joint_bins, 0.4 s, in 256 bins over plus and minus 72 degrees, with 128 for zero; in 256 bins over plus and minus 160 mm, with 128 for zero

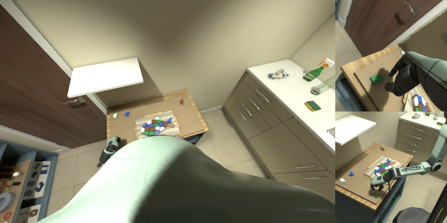R joints -58 -3 96 -30 -68 34, 397 333 80, 9 -18 -98, 91 42 0, 11, tips 19 35 149, 21 77 150, 8 52 90, -13 48 79. Torso joints 800. Base. Camera 98 -12 986, 52 -9 -85, -17 -99 0

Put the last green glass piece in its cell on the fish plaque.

122 133 120 122 123 143 71 128 120 128 128 137 128 128 128 128 128 128 128 128 128 128 128
